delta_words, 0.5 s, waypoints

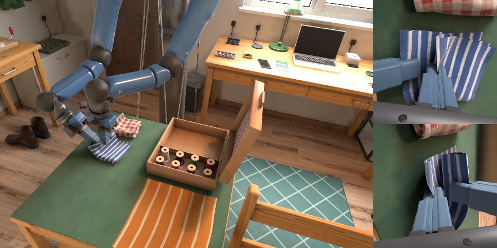R -302 660 697, 74 64 -18, 63 -76 -12, 2. L -263 641 687, -3 100 3, 94 4 -33, 2. Base. Camera 1465, 5 62 79, 100 -8 0

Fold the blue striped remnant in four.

R right 0 open 14 L right 0 open 1 B500500500
